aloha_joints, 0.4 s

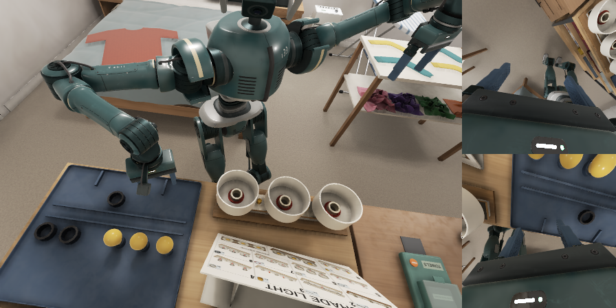R joints 78 104 -72 131 -83 93 36, 269 -410 166, 0 1 -100, -14 -99 -1, 68. L joints 149 63 -112 102 -57 115 -139, 351 332 402, 0 0 -100, 0 -100 0, 110. Torso joints 435. Base. Camera 609 -397 736, -50 31 -81, 45 89 7
[2.598, 1.092, -1.951, 1.773, -0.998, 2.007, -2.420, 1.00, 1.360, 1.819, -1.260, 2.295, -1.455, 1.615, 0.625, 0.62, 0.435, 0.000, 0.000, 0.000]

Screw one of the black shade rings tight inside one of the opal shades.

[2.598, 1.091, -1.951, 1.774, -0.999, 2.007, -2.419, 1.00, 1.384, 2.087, -1.342, 2.186, -1.454, 1.577, 0.000, 0.62, 0.435, 0.000, 0.000, 0.000]
